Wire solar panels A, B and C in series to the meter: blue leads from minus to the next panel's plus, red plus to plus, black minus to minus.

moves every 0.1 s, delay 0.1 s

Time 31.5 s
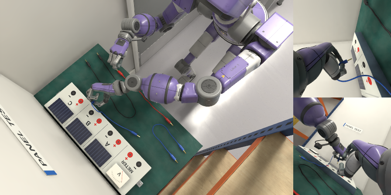C573 R460747358470557424479418446010t518529607i518565607m506544574r490540566e519786447 L434748318442549435580517442000t519465606i519445608m506455562r490457556e553713321

L487511488486510498500t502481488i504518487e490505515
L492517490489508498500t502484490i504516489r500499500e491511512
L495520495492505499500t501488493i503512492r500499499
L498517498496503500500
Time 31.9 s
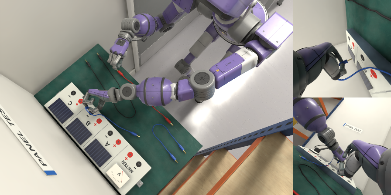C573 R460747358470557424479418446010t518529607i518565607m506544574r490540566e520786447 L428752313434538435571501429000t519465606i519445608m506455562r490457556e548715327

L500510500
L501504500r500501501
hold
L500500500
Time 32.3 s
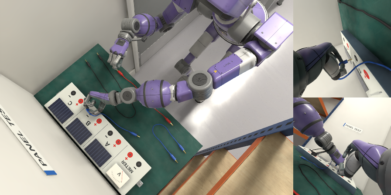C573 R460747358470557424479418446010t518529607i518565607m506544574r490540566e520786447 L428757313432535435569499427000t519465606i519445608m506455562r490456555e548720329

hold
hold
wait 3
L499502500499500499500
L499504499
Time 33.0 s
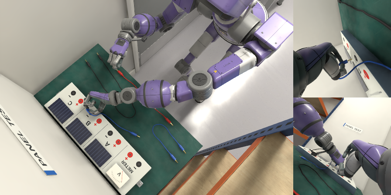C573 R460747358470557424479418446010t518529607i518565607m506544574r490540566e520786447 L428757313432536435569499427001t519465606i519445608m506455562r490457556e548720329

L499505498
L500505498500500499500
L500505500t500488494
L499505500e500506503
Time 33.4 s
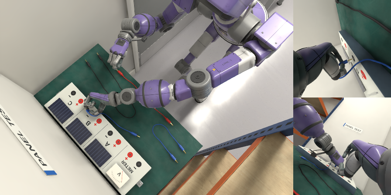C573 R460747358470557424479418446010t518529607i518565607m506544574r490540566e520786447 L427759312433536435569497427001t519465606i519445608m506455562r490457556e547720331

L500506500e501510500
L501506501
L502505500
L502505501
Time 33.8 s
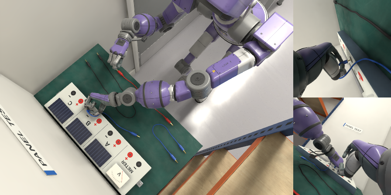C573 R460747358470557424479418446010t518529607i518565607m506544574r490540566e519786447 L427761312433536435569497427001t518465606i519445608m506455562r490457556e547723331

L501506501t501487493i503513492
L500506500t502484491i504515490
L500506499t502482489i504518488
Lt503479487i505520485
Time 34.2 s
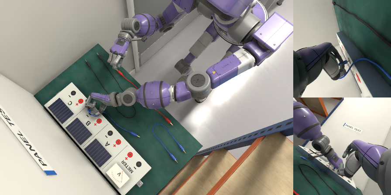C573 R460747359470557424479418446010t518529607i518565607m506544574r490540566e519786447 L428763313433536435569497427001t518465606i519445609m506455562r490457556e547725330

Lt503477485i505522483
Lt504475483i506524481
hold
L501504500
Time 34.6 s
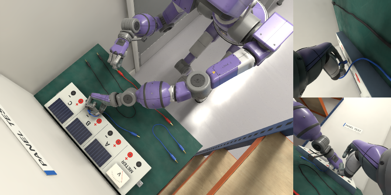C573 R460747359470557424479418446010t518529607i518565607m506544574r490540566e519786447 L428763313433536435569497427000t518465606i518444609m506455562r490457556e547725331

L501507500t504474482i506524480
L501510499
L501512499
L501514499
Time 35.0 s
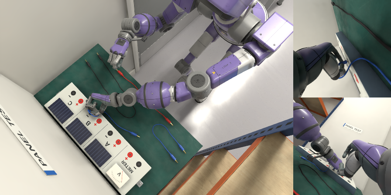C573 R460746359470557424479418447010t518529607i518565607m506544574r490540566e519786447 L428765313433536435568497427000t517464606i518444609m506455562r490457556e547726331

L501514499
L501515499
hold
hold
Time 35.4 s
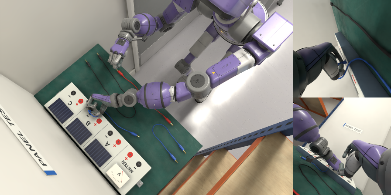C573 R461746359470557424480418447010t518529607i518565607m506544574r490540566e519786447 L428766313432535435568498427000t515464606i518444609m506455562r490457556e547728331

L501508499
L500504499
L500500500
L500498500
L500498500
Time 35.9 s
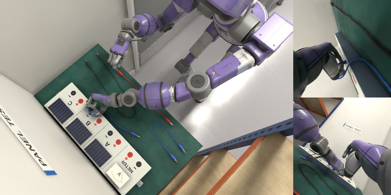C573 R460747359470557424479418446010t518529607i518565607m506544574r490540566e519786447 L428766313433536435569497427000t516464606i518444609m506455562r490457556e548727331

hold
hold
hold
Lt503481488i504519486m500501503r500501502
Lt502493496i502505494m500501506r500501505
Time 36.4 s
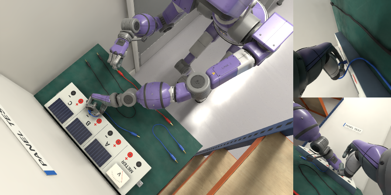C573 R460747358470557424479418446010t518529607i518565607m506544574r490540566e519786447 L428765313433536435569497427000t517464606i518444609m506455562r490457556e548727331

Lt501503501i500495498m500501510r500503507
Lt501505501i499493498m500499507r500502507
Li498493499m500500506r500501505
Lt500504500i499496501m500501503r500500504
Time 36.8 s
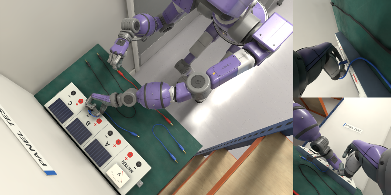C573 R460747358470557424479418446010t518529607i518565607m506544574r490540566e519786447 L428765313433536435569497427005t518467607i518439607m506455572r490460564e548726330

Lt500501499i500499500m500501501r500500502
L501501501t500503499i500498500m500501501
L507498507
L514492513501499500500t500502500
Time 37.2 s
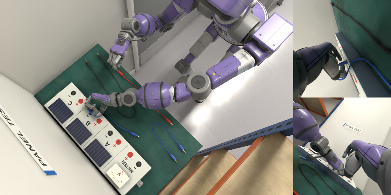C573 R460747359470557424479418446010t518529607i518565607m506544574r490540566e519786447 L428765314433536435569497427009t518470606i518436607m506457574r490460566e548726330

L520481518504498502500
L526475522507498504500
L534476515511497505500
R501500499 L542479506515496507500
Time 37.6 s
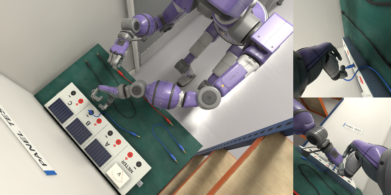C573 R460747359470557424479418447010t518529607i518565607m506544574r490540566e519786447 L438757321433539436570505429011t518471606i518434607m506457574r490460566e557731319

R504501494500503497500 L547485495516495508500
R509502488500506494500 L549491489516495508500
R514502482500508492500e517506476 L550494487517495507500
R517502477500511490500e519505474 L550495488517495507500
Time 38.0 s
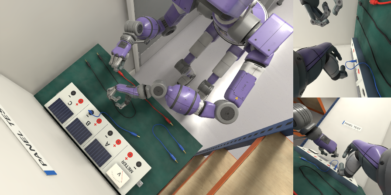C573 R463747355469559425471419448010t518529607i518565607m506544574r490540566e522788442 L459751319433546442574529439011t518471606i518434607m506457574r490460566e576741307

R519503474499513488500e523504468 L550495488517494508500
R521503472499513487500e526503463 L550495487517495508500
R521503471500514487500e527500461 L549496487516495507500
R521503472500514487500e526496462 L549496488516495507500
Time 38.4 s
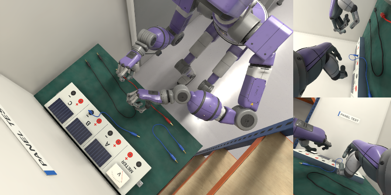C573 R471749343468564430448426457010t518529607i518565607m506544574r490540566e532789429 L481748313432552449573551455011t518471606i518434607m506457574r490460566e598751303

R520503472500514487500e525493464 L550498488517495508500
R518504471500514486500e521491466 L551499488517495508500
R513505469499514486500e513489468 L551500487517495507500
R507508467499514487500e505488469 L550500487517495507500
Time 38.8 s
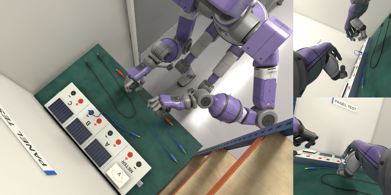C573 R479751331468570436426440470010t518529607i518565607m506544574r490540566e542787413 L503747308430556456569568476011t518471606i518434607m506457574r490460566e621755304

R503509467500514487500e498486470 L549501487517495508500
R502509467500514487500e493484471 L549501487517495508500
R502509465500514487500e490482471 L550500487517495507500
R502510465499514487500e487480471 L548500488516495507500
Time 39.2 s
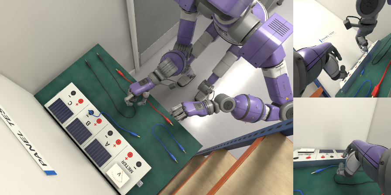C573 R481755316470576442411456488010t518529607i518565607m506544574r490540566e542781400 L525746302426558465562579499011t518471606i518434607m506457574r490460566e646754311

R501510466499514486500e485477472 L539501490514496506500e540491526
R501509467499513486500e484474472 L529502492510497504500e528494522
R501509466499513486500e484470471 L519502494507498503500e517498516
R501510466499513487500e485467471 L510501496504498502500e508500509
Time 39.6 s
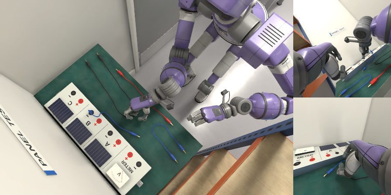C573 R482759301474581447404475508010t518529607i518565607m506544574r490540566e536771387 L541746299423558472556582516011t518471606i518434607m506457574r490460566e664749321

R501512467500513487500e486462472
R501514470500512487500e487461475
R500518477499511489500e488468482 L500501500
R499522486499508492500e491479489
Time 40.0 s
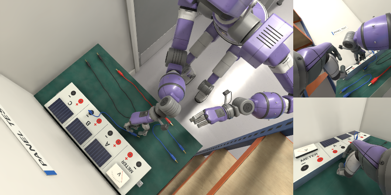C573 R482765287480585451404493527010t518529607i518565607m506544574r490540566e530755375 L542746298423557472554582519011t518471606i518434607m506457574r490460566e666749323

R498517493500504495500e494488495
R498509497500502498500e496495499
Re497498500
R500501500
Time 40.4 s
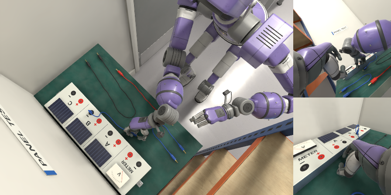C573 R481771284482586452406499534010t518529607i518565607m506544574r490540566e527748372 L542746298423558472554582519011t518471606i518434607m506457574r490460566e666749323

hold
hold
hold
R500504500500501499500
R500509500
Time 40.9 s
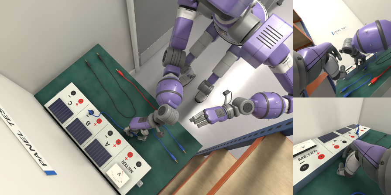C573 R481771284482586452406499534010t518529607i518565607m506544574r490540566e526748372 L542746298423558472554582519011t518471606i518434607m506457574r490460566e666749323

R500513499499501499500e495500502
R500516500499502500500e493500502
R499515500500501500500e495501502
R500513500e497502501
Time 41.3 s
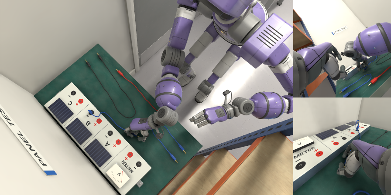C573 R481777284482586452407500536010t518529607i518565607m506544574r490540566e525748372 L542746298423558472554582519011t518471606i518434607m506457574r490460566e666749323

R500508500e496501501
R500504501e496500501
R502502503e496503503
R505501505e496506505
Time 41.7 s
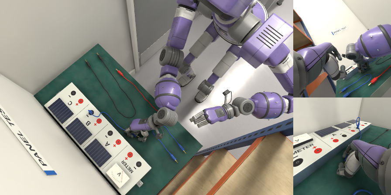C573 R481780285482586452407500536010t518529607i518565607m506544574r490540566e523748373 L542746298423557472554582519011t518471606i518434607m506457574r490460566e666749323

R508501508i500500501e495510507
R510501510e493511509
R512501511e491510509
R511501511i499499500e491508509
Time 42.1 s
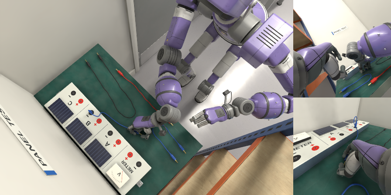C573 R485780288482586452407500536011t518529607i518566608m506544574r490540566e521752376 L542746298423558472554582519011t518471606i518434607m506457574r490460566e666749323

R510501510e493507507
R508500507e494504505
R504495503e494498501
R501489501e493494499
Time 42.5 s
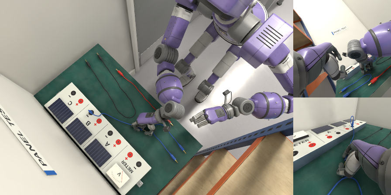C573 R489780292482586452407500536011t518529607i517565608m506544574r490540566e518755379 L542746298423558472554582519011t518471606i518434607m506457574r490460566e666749323

R499484500500496500500e488493502
R498483500500492500500e481493506
R498488500500487500500e475493511
R498494500500483500500e470493516
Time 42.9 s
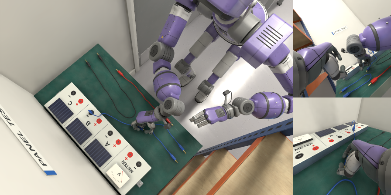C573 R489773292486586450404500528010t518529607i517565608m506544574r490540566e512752380 L542746298423557472554582519011t518471606i518434607m506457574r490460566e666749323

R498495500500481500500e471494517
R498496501500481499500e477498517
R498496501500481499500e480501518
R496498502500481500500e482502519
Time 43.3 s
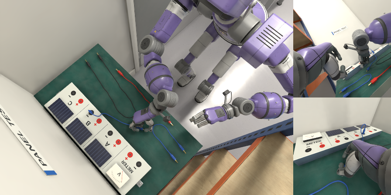C573 R489771292500586449400500500010t518529607i517565608m506544574r490540566e501750388 L542746298423557472554582519011t518471606i518434607m506457574r490460566e666749323

R493499504500481500500e482502520
R492500505499482499500e482500521
R492500506499481499500e483500521
R492500505500481500500e488502518
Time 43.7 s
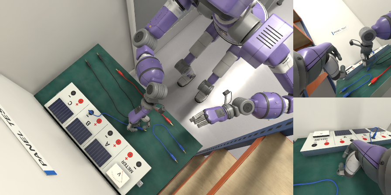C573 R487771294515586450404501472010t518529607i517565608m506544574r490540566e493750396 L542746298423557472554582519011t518471606i518434607m506457574r490460566e666749323

R492501505500481500500e490502516
R492501505500482500500
R491500506500482500500
R492500505500482500500
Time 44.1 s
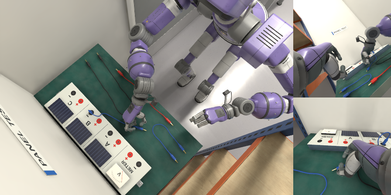C573 R484772296528586457416500446010t518529607i517565608m506544574r490540566e488751403 L542746298423558472554582519011t518471606i518434607m506457574r490460566e666749323

R492500505499481500500
R492500505499481500500
R492500505500482500500
R494500504500483500500
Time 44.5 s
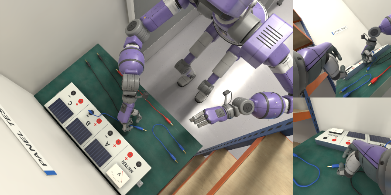C573 R481771299539585466434500425010t518529607i517565608m506544574r490540566e484748408 L542746298423558472554582519011t518471606i518434607m506457574r490460566e666749323

R494500504500485500500
R495500503500489500500
R498501501500493500500
R500501500500496500500
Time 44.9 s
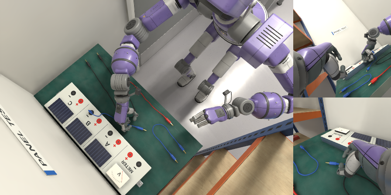C573 R479771301545585474450500413010t518529607i517565608m506544574r490540566e483745407 L542746298423558472554582519011t518471606i518434607m506457574r490460566e666749323

hold
hold
R500500501
hold
hold
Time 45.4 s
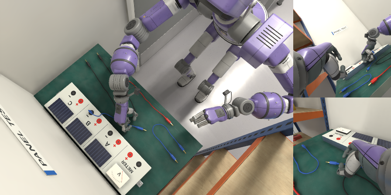C573 R479772301546585475452500412010t518529607i517565608m506544574r490540566e483745407 L542746298423558472554582519011t518471606i518434607m506457574r490460566e666749323

hold
R504503497500497500500
R509506494500495500500
R515510490501492500500
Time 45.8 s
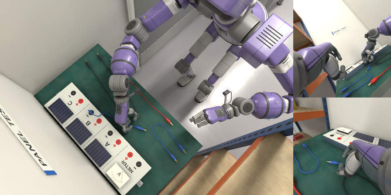C573 R480772300546585476455500411010t518529607i517565608m506544574r490540566e484745406 L542746298423558472554582519011t518471606i518434607m506457574r490460566e666749323

R517513489501491500500
R513514492500493500500
R506515497500496501500
R503512499
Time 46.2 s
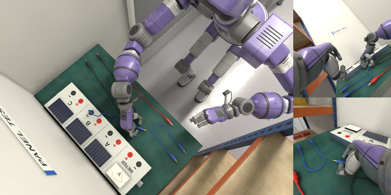C573 R486778297548586482465500406010t518529607i517565608m506544574r490540566e487746400 L542746298423558472554582519011t518471606i518434607m506457574r490460566e666749323

R501507499
R500503500
hold
Ri500501500
